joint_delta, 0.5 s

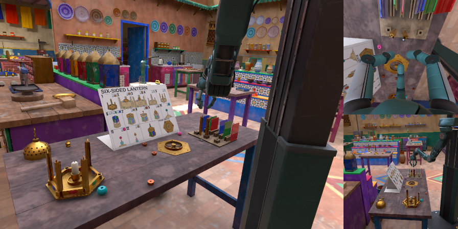R joints 88 27 86 16 -76 158, 123 -504 202, 0 0 -100, -43 90 0, 32, tips 0 -24 152, 21 12 152, -21 12 153. Torso joints 799. Base. Camera 149 593 466, 13 -95 -29, -99 -15 6

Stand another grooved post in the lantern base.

R532526403491574502501t500499500i500499501m501499500 B500500500
